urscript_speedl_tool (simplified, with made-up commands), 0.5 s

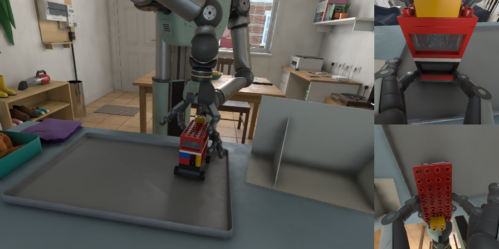R 43 264 617, -2 100 0, -97 -2 26, 58, tips 0 -41 145, 23 100 132, 0 35 146, -23 97 134. L 60 362 673, -21 44 -88, -96 7 26, 58, tips 0 39 145, 23 -77 145, 0 -36 147, -23 -78 145. Base. Camera 410, 2 38 92, 100 -6 0

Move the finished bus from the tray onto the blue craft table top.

right: speedl(in_tool([0.000, 0.000, 0.000, 0.00, 0.00, 0.00]), a=5)
right: rq_move(169)
right: set_thumb([0.000, 0.009, -0.002])
right: set_index([0.000, -0.018, 0.013])
right: set_middle([0.000, -0.010, -0.003])
right: set_ring([0.000, -0.016, 0.011])
left: speedl(in_tool([0.000, 0.000, 0.000, 0.00, 0.00, 0.00]), a=5)
left: rq_move(134)
left: set_thumb([0.000, 0.039, 0.007])
left: set_index([0.000, 0.000, 0.000])
left: set_middle([0.000, -0.060, 0.016])
left: set_ring([0.000, 0.000, 0.000])
set_base([0.000, 0.000, 0.000])
